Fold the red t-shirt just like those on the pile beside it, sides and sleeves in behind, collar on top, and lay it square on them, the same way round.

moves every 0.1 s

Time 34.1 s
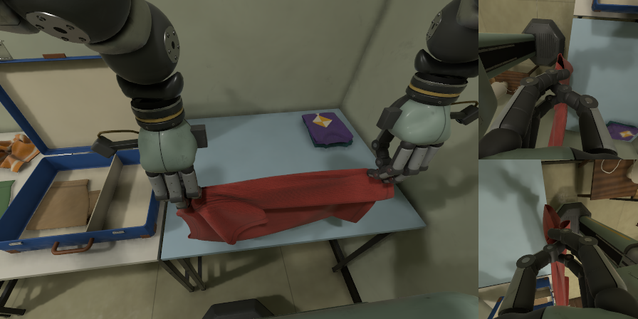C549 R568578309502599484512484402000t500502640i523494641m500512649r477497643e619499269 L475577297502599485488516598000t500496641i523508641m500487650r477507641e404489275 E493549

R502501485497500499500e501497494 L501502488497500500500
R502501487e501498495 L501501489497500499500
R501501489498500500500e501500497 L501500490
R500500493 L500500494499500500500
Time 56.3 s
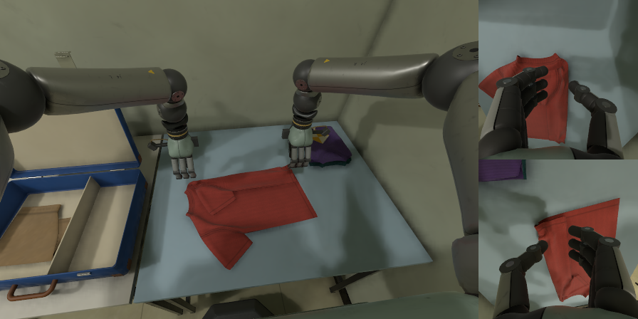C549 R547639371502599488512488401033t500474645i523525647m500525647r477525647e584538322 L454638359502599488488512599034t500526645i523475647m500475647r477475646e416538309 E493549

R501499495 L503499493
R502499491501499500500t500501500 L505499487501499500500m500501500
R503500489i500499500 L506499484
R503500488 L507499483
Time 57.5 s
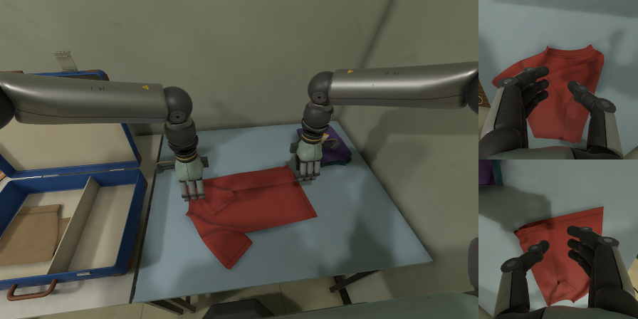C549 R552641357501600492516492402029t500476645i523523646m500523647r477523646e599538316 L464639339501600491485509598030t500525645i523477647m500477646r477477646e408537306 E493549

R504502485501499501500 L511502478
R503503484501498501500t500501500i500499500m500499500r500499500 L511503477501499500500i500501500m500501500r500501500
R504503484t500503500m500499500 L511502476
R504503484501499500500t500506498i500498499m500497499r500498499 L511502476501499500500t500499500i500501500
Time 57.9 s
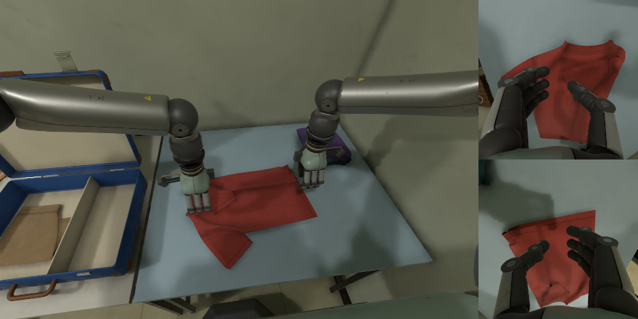C549 R554642351500600494518494402027t500477645i523522646m500522647r477522646e604539312 L469640329501600493483507598029t500524645i523477646m500478646r477477646e407538306 E493549

R504503485502499500500t500501500i500500501m500499500r500500501 L511503477t500497499
R503504484t500503499i500498500m500498500r500498500e507500495 L511503477501499500500t500494498i500502499m500502499r500502499
R504504483t500498501i500500501m500500501r500500501 L511503477501499500500t500499500i500499500m500499500r500499500
R504504482501500500500t500499501i500499500r500499500 L511503477501499500500t500497499i500501500m500501500r500501500
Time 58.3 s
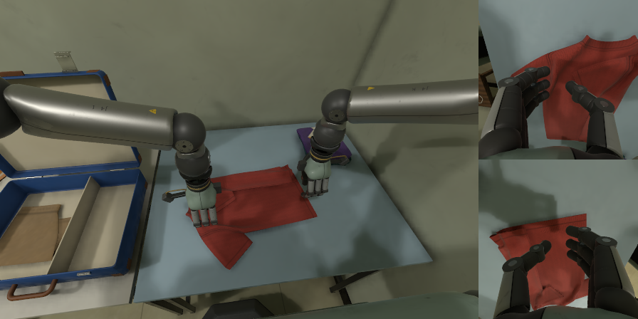C549 R556644345500600495519495402023t500479644i523521647m500520647r477521647e609539309 L475642319501600495482505598024t500521644i523479646m500479646r477478646e409540307 E493549

R504505481r500499500 L512503476t500495499i500503500m500502500r500502500e510502504
R504505481i500499500m500499500r500498500 L512504475501500500500m500503500
R504505481501500500500 L513505474501500500500t500503501i500500501m500500501r500501501
R504506482 L514505473t500504502i500499501m500500501
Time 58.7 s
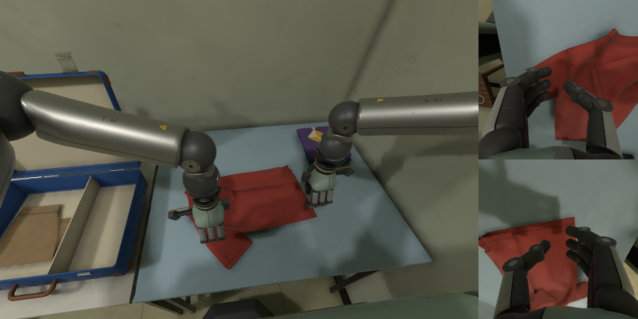C549 R558647337500600497519497402024t500478645i523520647m500520647r477520647e614541306 L480645309500600496481504598020t500518644i523481646m500480646r477480646e414542309 E493549

R503506484 L514505474501500500500t500504501
R503507485t500501500i500499500m500499500r500499500 L514506474
R502507487501500500500 L513507476501500500500
R502507490 L511508478
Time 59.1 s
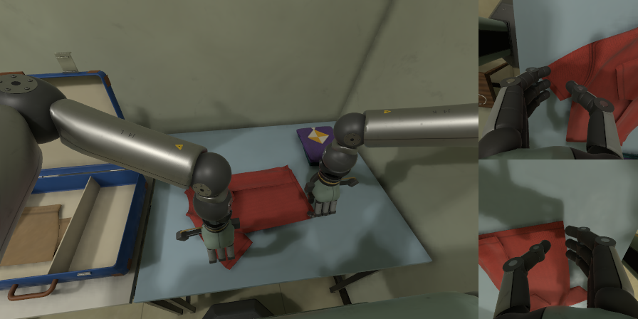C549 R559651331500600498519498402023t500479645i523520647m500519647r477519647e617544303 L487648298500600497481503598024t500522645i523479647m500480647r477479647e422546312 E493549

R501507493 L509508482
R500508495501500500500 L508508485501500499500
R499508497e502511499 L505509490e510504502
R499509498e502513500 L502510493501500500500e508505501
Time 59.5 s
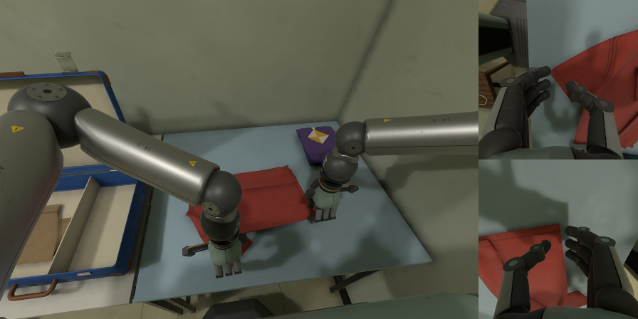C549 R560655329500600499519499402022t500479645i523519647m500519647r477519647e618547303 L491652292501600498481502598024t500522645i523479647m500480647r477479647e428549313 E493549

R500510499 L501511496
R500509500 L500513498
R499509499 L499515499
R499508499 L499514499
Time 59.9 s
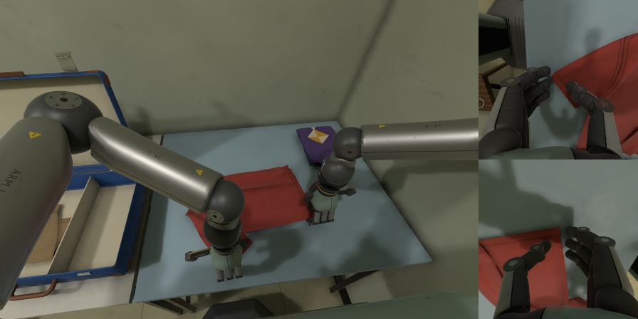C549 R560659329500600499519499402022t500479645i523519647m500519647r477519647e617550303 L491658291500600499481501598024t500522645i523479647m500480647r477479647e429553313 E493549

R499505499 L499508499
L499502499
hold
hold
R499500499499500500500 L499501499499500500500
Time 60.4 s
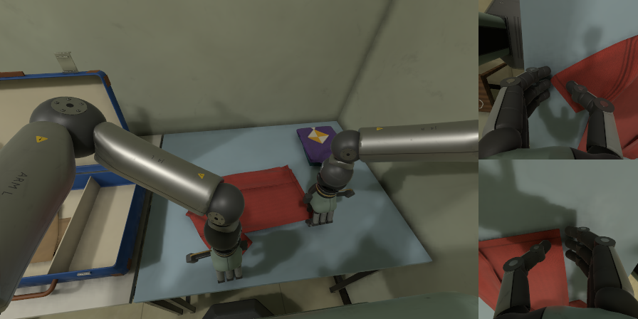C549 R560661329500600499519499402022t500479645i523519647m500519647r477519647e617551304 L491660291500600499481501598024t500522645i523479647m500480647r477479647e429555313 E493549

R499502499498500500500 L498503499498500500500
R500503500498500500500 L498504499497500500500
R500503500498500500500 L498503500497500499500
hold
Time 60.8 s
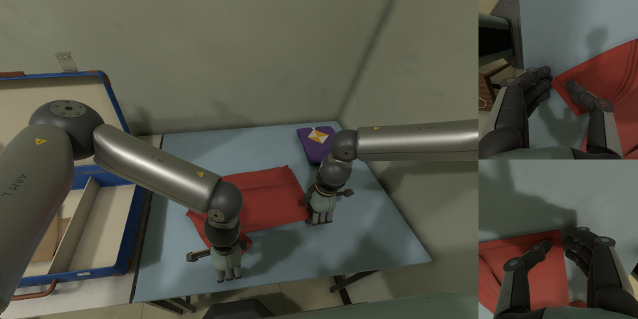C549 R560662330500600496519496402021t500480645i523519647m500519647r477519647e616551305 L490662291501600495481505598024t500522645i523479647m500480647r477479647e428556313 E493549

L499500499
hold
hold
R500501498499500499500 L500501499
Rt500498501
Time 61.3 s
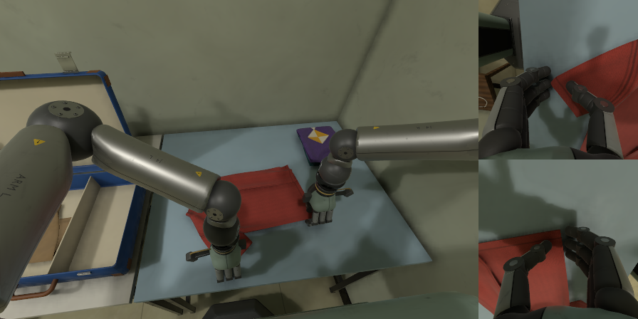C549 R560662330500600496519496402021t500480645i523519647m500519647r477519647e616551305 L490662291501600495481505598024t500522645i523479647m500480647r477479647e427557313 E493549

L499501499t500501501
hold
Rt500498501
hold
R500502498t500500501i500498500m500498500r500498500 Lt500499501i500502500m500502500r500502500
Rt500502499m500498499 Lt500498499i500502499m500502499r500502499
Rt500500501m500498500 Lt500494498i500504499m500504499r500504499
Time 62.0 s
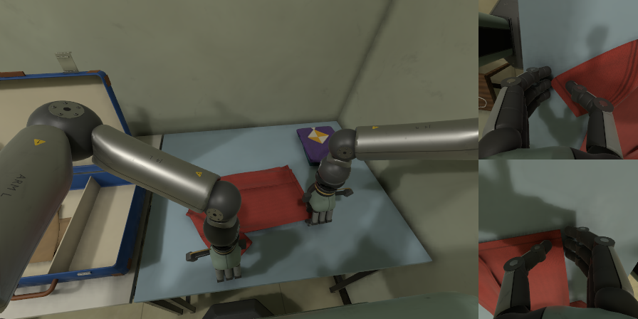C549 R560662330500600496519496402019t500481645i523518647m500518647r477518647e616551305 L490662291501600495481505598022t500521645i523480647m500481647r477481647e427557313 E493549

Rt500501500 Lt500498500i500503500m500502500r500503500
R500501497t500505499i500497499m500497499r500497499 Lt500497500i500502500m500502500r500502500
Rt500501501i500498500m500499500r500499500 Lt500493498i500504499m500504499r500504499
Rt500503499i500498499m500498499r500498499 Lt500488496i500507498m500507498r500507498
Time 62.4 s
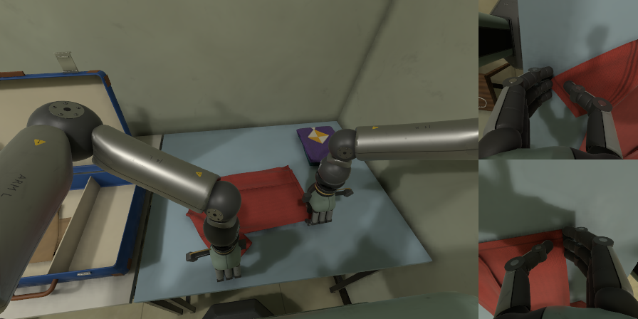C549 R560662329500600496519496402014t500483644i523516646m500516646r477516646e616551305 L490662291501600495481505598015t500517644i523484646m500484646r477484646e427557313 E493549

Rt500499501i500499500m500500501r500499500 Lt500487496i500507498m500507498r500507498
Rt500500501m500499500 Lt500491497
Rt500505498i500497499m500497499r500497499 Lt500496499
Rt500511496i500494498m500494498r500494498 Lt500501501i500501500m500501500r500501500
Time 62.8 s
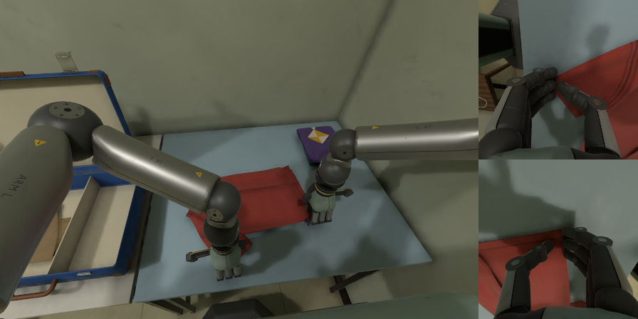C549 R560662329501600496519496402013t500484644i523515646m500515646r477515646e616551305 L490662291501600495481505598000t500506640i523490645m500490645r477490644e427557313 E493549

Rt500512495i500494498m500494498r500494498 Lt500504502i500500501m500500501r500499501
Rt500508497 Lt500505503i500499501m500499501
Rt500504499i500497500 Lm500499501
Rm500498500 Lt500504502i500498501m500499501r500499501
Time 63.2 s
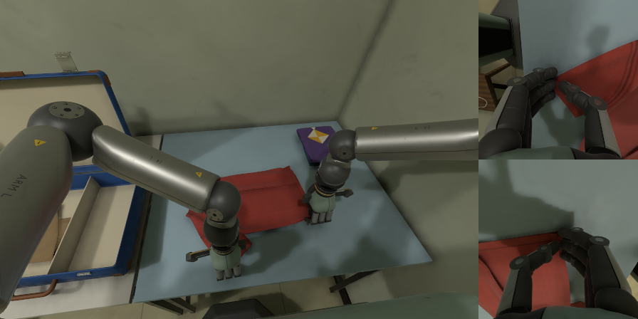C549 R560662329501600495519495402000t500494641i523509645m500510645r477509644e616551305 L490662291501600495481505598003t500510643i523489646m500489646r477489646e427557313 E493549

Rt500502500i500498500m500497500r500498500 Lt500503502i500499501
Rt500503500i500498500r500497500 Lt500501501
Rm500497499 Lt500497500i500502500m500502500r500501500
Rt500502500 Lt500495498i500503499m500503499r500503499
Ri500499500m500497499 Lt500494498i500504499m500504499r500504499
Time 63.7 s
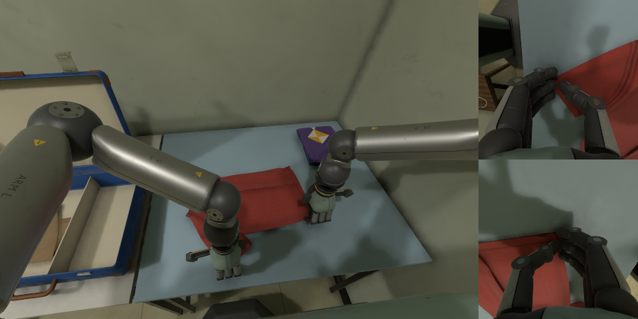C549 R560662329501600495519495402000t500495641i523507645m500508645r477507644e616551305 L490662291501600495481505598000t500508643i523490646m500490646r477490646e427557313 E493549

Ri500499500 Lt500493498i500504499m500504499r500504499
Rt500503499i500498500m500496499r500498500 Lt500493497i500504498m500505498r500504498
Rt500510495i500494498m500492497r500494498 Lt500487493i500508497m500509496r500508497
Rt500514492i500492497m500490496r500492497 Lt500484491i500509496m500511495r500509496
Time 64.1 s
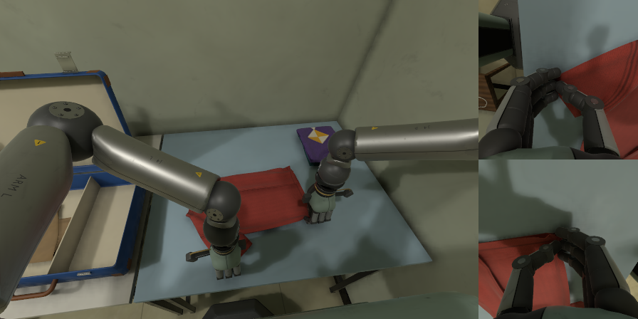C549 R560662329501600495519495402000t500497641i523504644m500509645r477504644e616551305 L490662291501600495481505598000t500503641i523496643m500491646r477496643e427557313 E493549

Rt500514492i500493497m500489496r500492497
Ri500495498 Lm500513495
Rm500487495 Li500502500r500502500
Rt500512493m500486494 Lt500488493
Ri500499500 Lr500501500
Ri500499500r500498500 Lt500488493i500501500m500515494r500501500
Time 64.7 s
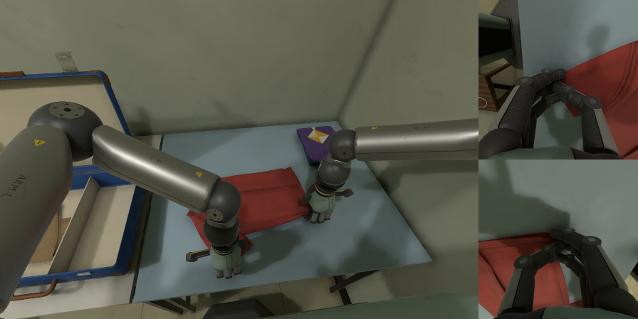C549 R560662329501600495519495402000t500500640i523497642m500511647r477498642e616551305 L490662291501600495481505598000t500499640i523503642m500489647r477502642e427557313 E493549

Rt500511494m500485494 Lm500516494r500502500
Ri500499500 Lt500488493i500501500
R499499499t500512494r500498499 L500498499i500501500
R499497499t500512493i500499500m500484494 L499494500t500487493m500517494
R499495500r500498499 L499490501i500501500
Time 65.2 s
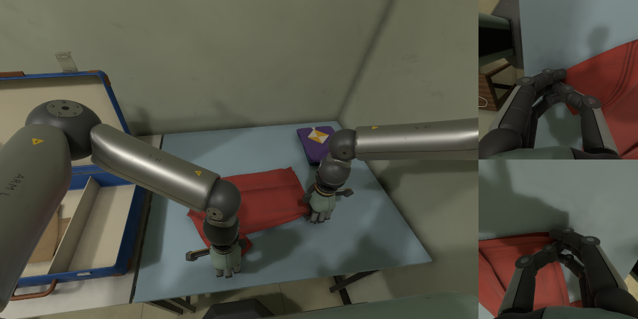C549 R560662329501600495519495402000t500501640i523496642m500511647r477497642e616551305 L490661291501600495481505598000t500499641i523503642m500488647r477503642e427556313 E493549

R499493500t500512493i500499500 L499487502t500487492i500501499r500501499
R499492500i500499500m500482493 L499486502i500502500m500518493
R500492500r500498500 L499487502t500487492m500519493r500501500
R500495500i500499500 L499492501i500501500
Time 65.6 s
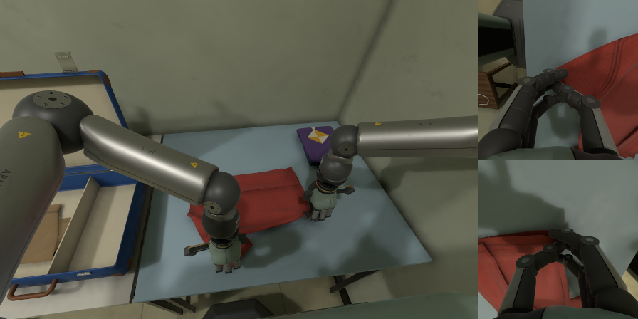C549 R560659330501600495519495402000t500502640i523495642m500511648r477495642e616550304 L490655292501600495481505598000t500498641i523505642m500488648r477504641e426552313 E493549

Rt500512493i500499500
Lt500490494i500499501m500517494r500500501
Ri500499500m500481493 Lt500496497i500496502m500513495r500497502
Lt500502500i500493503m500510497r500494503
Ri500499499r500499499 Lt500506502i500492504m500507498r500492504
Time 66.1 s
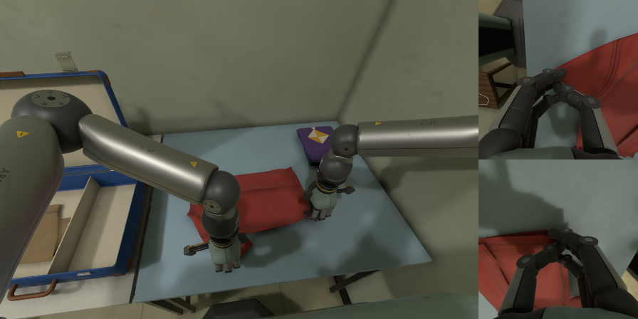C549 R560659330501600495519495402000t500503640i523494642m500512648r477494642e616550304 L490655292501600495481505598000t500501642i523502643m500489648r477502643e426552313 E493549

Rt500512493m500480492 Li500494503r500494503
Ri500499500
Rt500512492r500499500 Lm500504499
Ri500499500
Rt500507496i500502501m500482493r500502502
Rt500506497m500483494r500503502
Ri500503502
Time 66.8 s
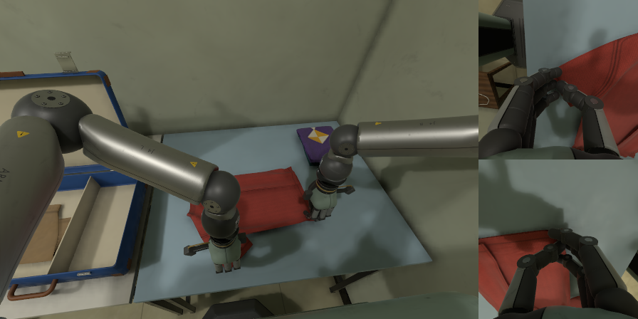C549 R560659330501600495519495402000t500502641i523495642m500512649r477495642e616550304 L490655292501600495481505598000t500505643i523497646m500491648r477496646e426552313 E493549

Rt500501499i500504502m500487495r500504502
Rt500497501i500506503m500490496r500505503 Lt500503500i500497500m500500499r500496500
Rt500495502i500506503m500492497r500506503 Lt500513501i500487501m500491499r500487501
Rt500495502i500505503m500493498r500505503 Lt500519501i500482500m500487499r500482500
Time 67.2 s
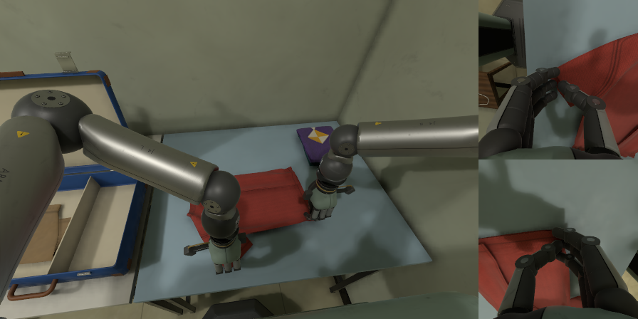C549 R560659330501600495519495402000t500498643i523500645m500510649r477500645e616550304 L490655292501600495481505598005t500511644i523490646m500488647r477490646e426552313 E493549

Rt500496501i500503501m500494498r500503501 Lt500521501m500484499
Li500487500m500487500r500487500
Lt500508500m500492500
Rt500499500m500495498
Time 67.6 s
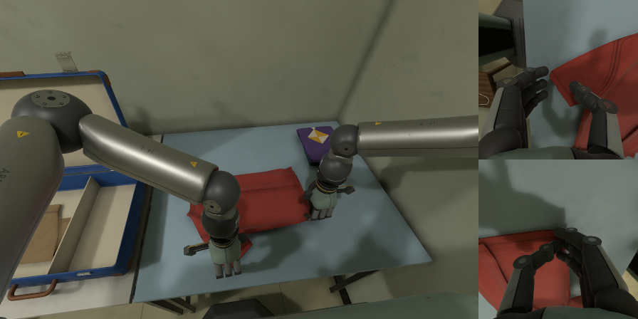C549 R560659330501600495519495402000t500495643i523502646m500509649r477502646e616550304 L490655292501600495481505598036t500528645i523475646m500474647r477475646e426552313 E493549

Lm500499500
Rt500501500 Li500499500
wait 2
Rt500499500m500496498 L499501500
Rt500498500i500501500m500497498r500502500 L498503501t500499500m500501500
R499499498t500492501i500506501m500502499r500506501 L498505501501500500500t500498500i500501500m500502500r500501500
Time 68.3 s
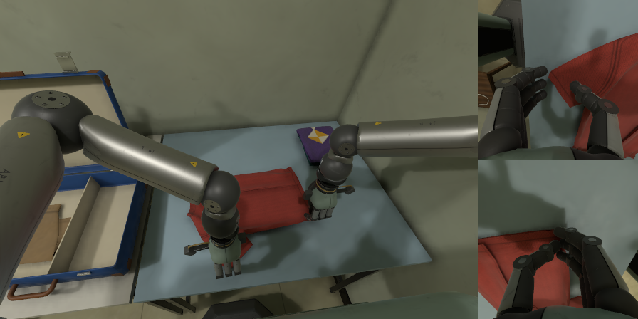C549 R560659330501600495519495402000t500495643i523503646m500509648r477503646e616550304 L490656293501600495481505598037t500528645i523474646m500473647r477474647e426552313 E493549

R499499498501500500500t500494502i500505501m500501499r500505501 L498505502t500499500i500500501m500501500r500501500
R500499498t500492501i500507500m500504499r500507500 L498505502i500500501r500501500
Rt500496501i500504500m500502500r500504500 L498505502501500500500i500501500
Rt500494501i500506500m500505500r500506500 L498505502i500501499
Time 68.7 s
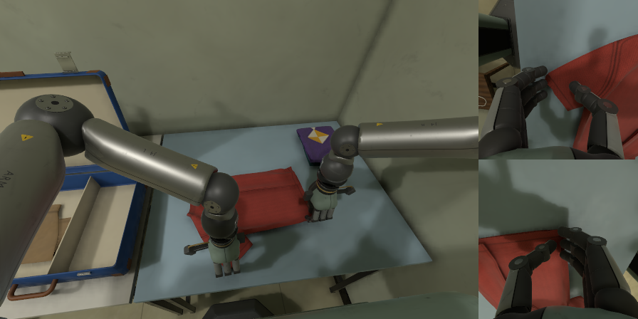C549 R560659329501600496519496402005t500488644i523509646m500511647r477509646e617550304 L489658294501600496481504598035t500527644i523474647m500474647r477475646e425554313 E493549

R499500498t500493501i500508501m500507500r500508501 L498504501
Rt500490500i500510500m500510499r500510500
Ri500509500r500509500
Rm500505500
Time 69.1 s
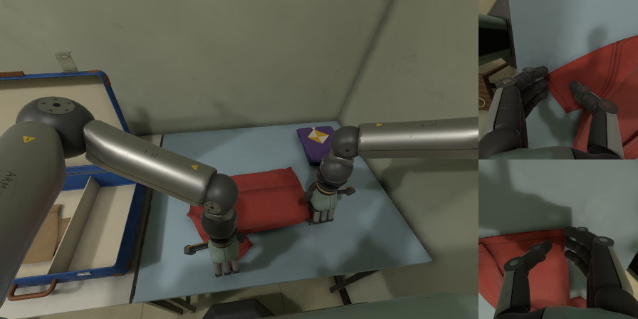C549 R560659329501600496519496402022t500480645i523518646m500519647r477519647e617550304 L489660295501600496481504598035t500527644i523475646m500474647r477475646e425555313 E493549

Rt500498500i500503500m500502500r500503500
hold
R500501500 L499501500
R500503500 L499503500
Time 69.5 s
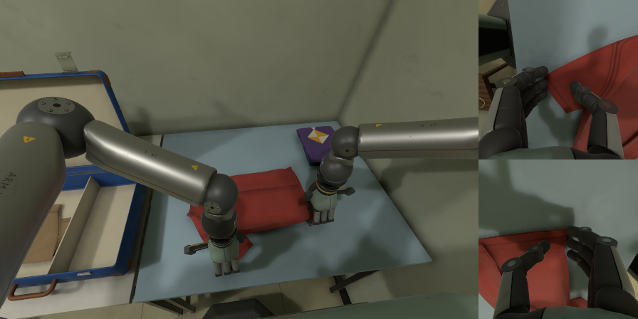C549 R560660329501600496519496402026t500477645i523521647m500521647r477521647e617550304 L489660295501600496481504598035t500527644i523475646m500474647r477475646e425555313 E493549

R499504499 L499504500
R499505499501500500500 L499504501
R499505500 L499504501
R500504500 L499503500
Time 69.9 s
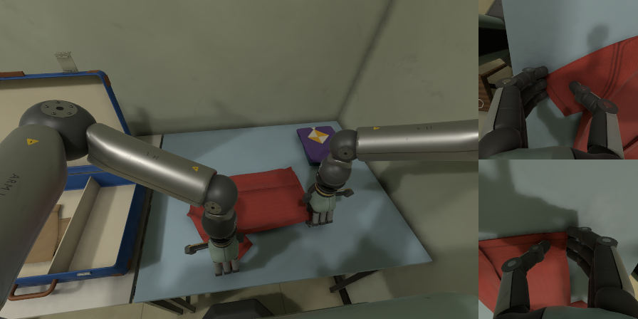C549 R560662330500600497519497402025t500478644i523521647m500521647r477521647e616551304 L489662296501600496481504598035t500527644i523475646m500474647r477475646e425556313 E493549

L499502499
R500501498t500498501 Lt500500501
L499501499
Lt500501501
Rt500499501i500498500m500498500r500498500 Lt500500501i500501500m500502500r500501500
Rt500501500i500499500 Lt500498500
Rt500505499i500497499m500497499r500496499 Lt500493498i500503499m500504499r500504499
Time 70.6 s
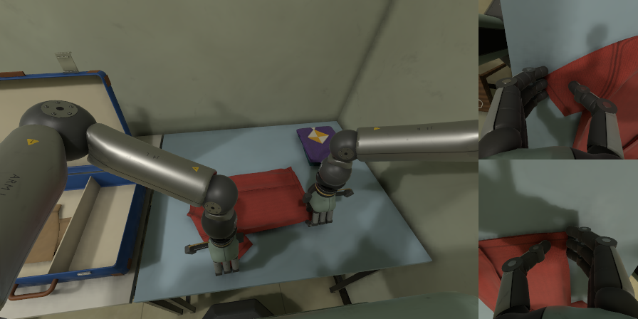C549 R560662330500600497519497402024t500479644i523520647m500520647r477520647e616552305 L489662296501600497481503598033t500526645i523476646m500475647r477475646e425556313 E493549

Rt500509498i500495499m500495499r500495499 Lt500489497i500505499m500506499r500506499
Rt500509497r500495498 Lt500488497i500506499m500506498r500506499
Rt500508498i500495499m500495499r500496499 Lt500488497i500507499m500507498r500507499
Rt500504499 Lt500493498
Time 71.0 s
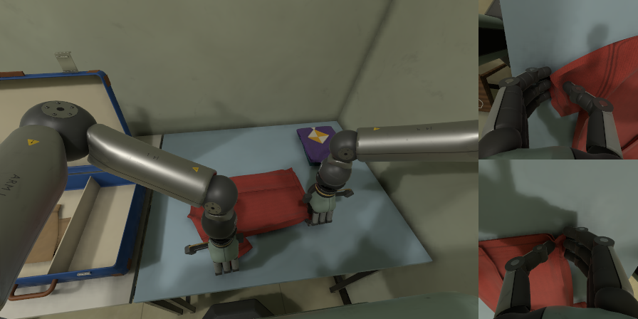C549 R560662329500600497519497402011t500487642i523516646m500516646r477515645e616552304 L489662296501600496481504598016t500515642i523481645m500482645r477481645e425556312 E493549

Rr500498500 Lt500495499i500504500m500504500r500504499
Rr500498500 Lt500499501
Rt500503500i500497500m500497500r500497500 Lt500499501i500502500m500502501r500502500
R499500499
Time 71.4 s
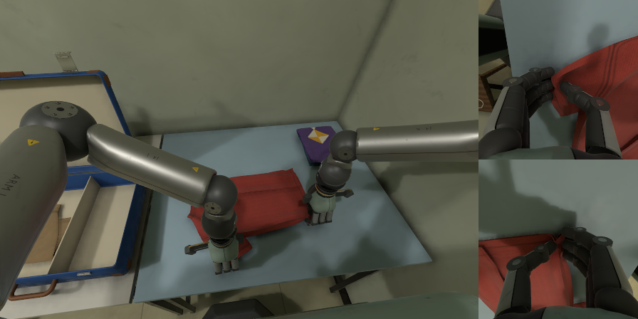C549 R560662329500600497519497402006t500489642i523513645m500513645r477513645e616552304 L489662296501600496481504598008t500511642i523485645m500485645r477485645e425556312 E493549

Rt500508498i500495499m500495499r500495499 Lt500497499i500503500m500503500r500503500
Lm500503499r500503500
Ri500496499m500496499r500496499 Lt500496499i500503500m500504499r500504500
L500500499t500494498i500504499m500505499r500504499
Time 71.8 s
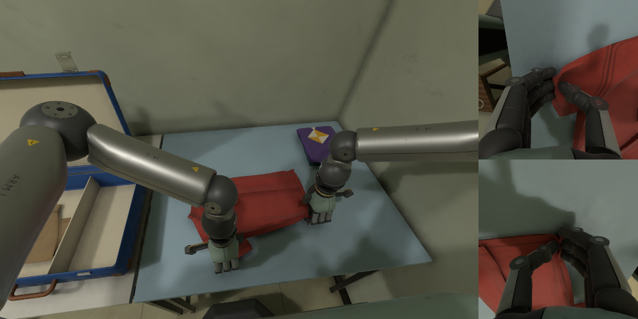C549 R560663329500600497519497402001t500493641i523509644m500512645r477509644e616552304 L489662296501600496481504598003t500509641i523488645m500488645r477489645e425556312 E493549

Rt500505499i500497500m500495499r500497500 Lt500492497i500505499m500506499r500505499
Rt500505498m500494499 L499500499t500491496i500506498m500506498r500506498
Rt500508497i500497499m500492498r500496499 Lt500489495i500506498m500508497r500506498
Ri500497499 Lt500488495i500506498m500509497r500506498
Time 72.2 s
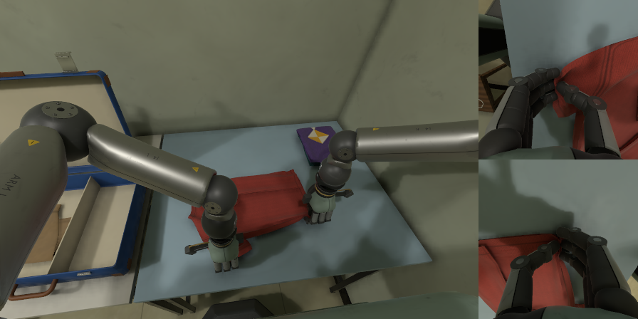C549 R560662329500600497519497402000t500494642i523506644m500512646r477506644e616552305 L489663296501600496481504598000t500506640i523494643m500488645r477494643e425557313 E493549

Rt500511495i500496499m500490497r500495498 Lt500488494m500510496
Rt500515492i500494498m500487495r500493497 Lt500487493i500504499m500512496r500504499
Rt500515492 Lt500487493i500503499m500513496r500504499
Rt500515491i500495498m500486494r500495498 Lt500487493
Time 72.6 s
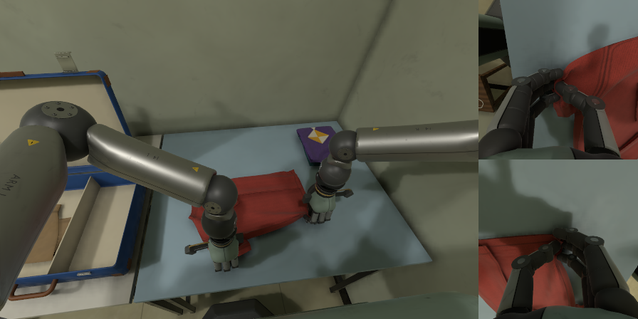C549 R560662329500600497519497402000t500495642i523501642m500513646r477502642e616552304 L489663296501600496481504598000t500504640i523498642m500487646r477498642e425557313 E493549

Rm500485495r500496499 Lt500487493i500502500
Lt500487493m500515495
Rt500515492 Lr500502500
Rr500497499 Lt500487493i500502500
Rm500484494
Rt500515491i500499500 Lm500516494r500502499
Rr500496498 Lt500486492
Lr500502499
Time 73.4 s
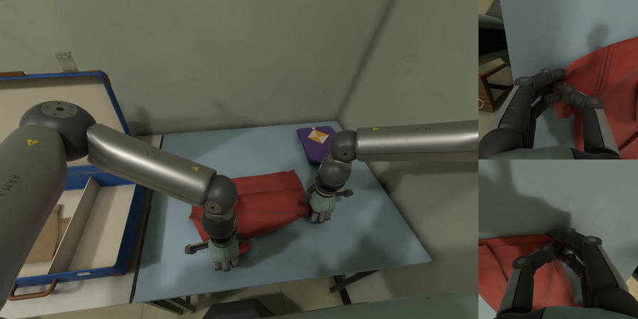C549 R560662330500600497519497402000t500496642i523498641m500513647r477500643e616552305 L489662296501600496481504598000t500503641i523501642m500486647r477501642e425556313 E493549

R500499499t500516491 L499498499m500517494
R500497499r500497499 L499495500
R499495499m500483494 L500492501i500501500
R499494500 L500491501r500502500
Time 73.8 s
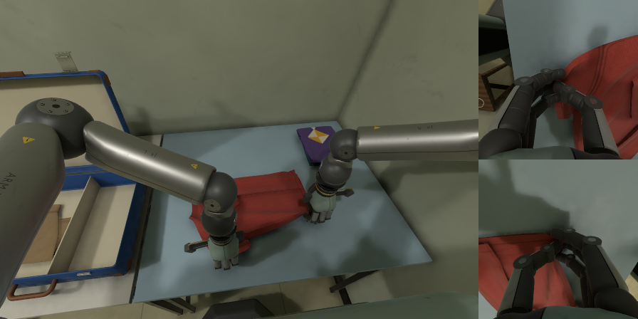C549 R560661329501600497519497402000t500498641i523498641m500514648r477500643e616551304 L489660296501600496481504598000t500501640i523502642m500485647r477501642e425555312 E493549

R499494500i500499500m500482493r500496498 L499490500m500519493
R499494500m500481493 L498489501i500501499
R499494500 L499490501t500487493r500502499
R499494501i500499500 L499491501
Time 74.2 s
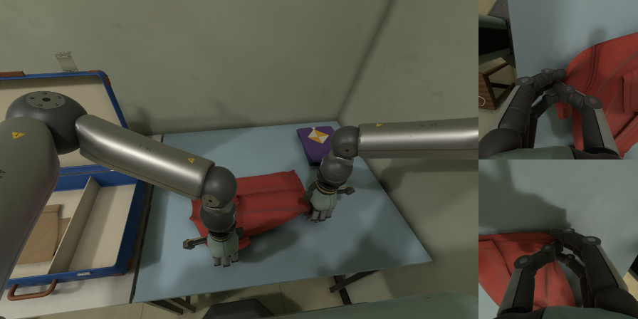C549 R560659330500600497519497402000t500499641i523497641m500514648r477499643e617550304 L489656297501600496481504598000t500500640i523503641m500485648r477502642e424552312 E493549

R499494500 L499491501i500501500
R499495500 L499492500
Rt500514492m500480492 Lm500520492
Lt500487492i500501500m500521492r500502499
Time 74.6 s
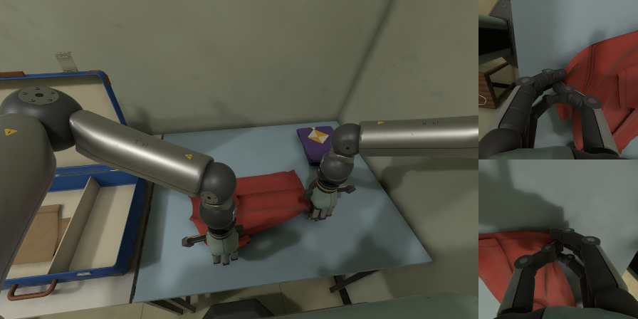C549 R560658330501600497519497402000t500500641i523496641m500515648r477499642e617550304 L489653297501600496481504598000t500500640i523504641m500485648r477503642e423550312 E493549

hold
Ri500499500r500496499
hold
hold
Rm500479492r500496498 Lr500501500
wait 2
R500498499499500500500 L499495502
R500496500498500500500 L499491504
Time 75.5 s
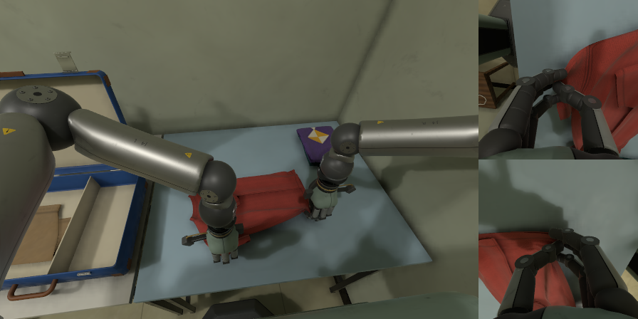C549 R560657330500600495519495402000t500500641i523496641m500515649r477498643e617550304 L489652298501600496481504598000t500500640i523504641m500485648r477504642e423550312 E493549

R500496500498500500500 L499489505499500500500
R500496500498500499500 L499490505498500500500
R500496501497500499500i500499500 L499489506
R500496501497500500500t500513492 L499489507499500500500
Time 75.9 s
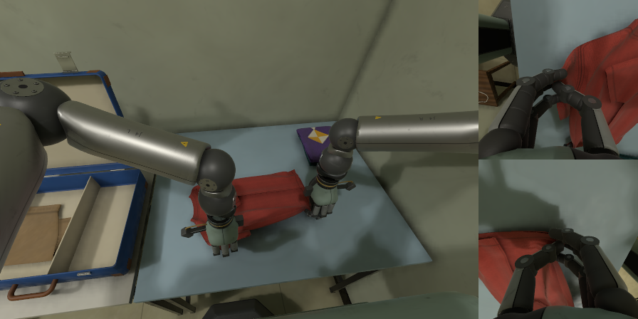C549 R560656331501600491519491402000t500500641i523495641m500515649r477497642e616549305 L489647301501600494481506598000t500500640i523504641m500485648r477504642e422547312 E493549

R499496500497500500500 L499490508498500500500
R499496501497500499500 L499490509498499500500
R499496501497500499500t500513492m500478491 L499490510498499500500
R500497502497500499500 L499491511
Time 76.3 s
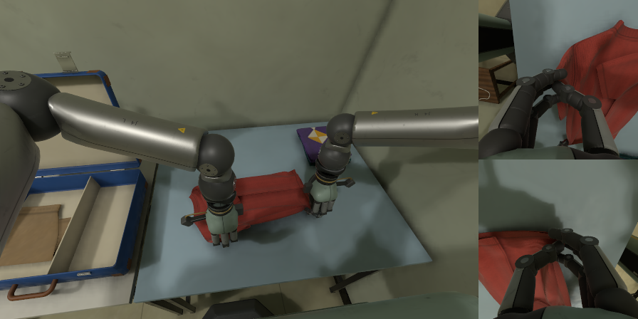C549 R560655331502599487519487403000t500501640i523495641m500515649r477496642e614548306 L488643306501600491480509598000t500500640i523504641m500485648r477504642e420544311 E493549

R500497502497500500500 L499493511498500500500e500493499
R499497502497500500500 L499495512
R500496502496500499500 L499495514498500499500
R499496502496500499500r500498499 L498495515497500499500
